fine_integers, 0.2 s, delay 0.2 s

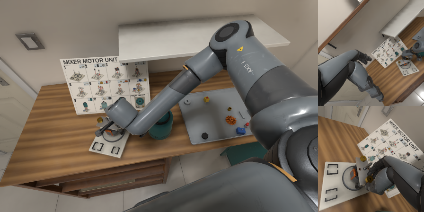R 486 43 1027, 1 -1 -100, 96 29 0, 21, tips 17 28 123, 25 65 125, 6 65 124, -13 40 66. L 390 327 1487, 0 1 -100, -94 35 0, 96, tips 17 13 122, 29 -106 123, 6 -107 125, -18 -107 121. Base. Head -20 54. Camera 119 -26 1587, 56 -20 -80, -34 -94 0
48613,4328,102713,18674,25149,-41,2076,1681,2806,12328,2518,6539,12467,560,6526,12405,-1311,4021,6632,39035,32678,148684,-17944,25717,84,9600,1690,1272,12193,2906,-10603,12347,560,-10695,12458,-1799,-10700,12100,0,0,0,-3433,9347

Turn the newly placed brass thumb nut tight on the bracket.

48896,4416,102678,25528,18247,-23,194,1890,4468,11882,2409,5537,12245,560,5788,12180,-1316,4024,6107,39038,32808,148640,-17949,25720,84,9600,1690,1271,12194,2906,-10603,12347,560,-10695,12458,-1799,-10700,12100,2,0,5,-3431,9346
